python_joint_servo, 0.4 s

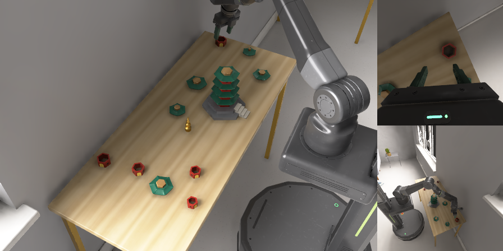R joints 33 68 49 2 52 -10, 629 -443 794, 17 -7 -98, -41 -91 0, 64. Torso joints 441. Base. Camera 59 966 1852, 31 -60 -74, -89 -47 0
arm.servo_j([0.581, 1.189, 0.862, 0.040, 0.905, -0.181])
arm.gripper.move(0.064)
torso.move(0.441)
base.move(0.000, 0.000, 0.000)

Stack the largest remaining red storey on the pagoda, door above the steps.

arm.servo_j([0.609, 1.328, 0.666, 0.018, 0.928, -0.070])
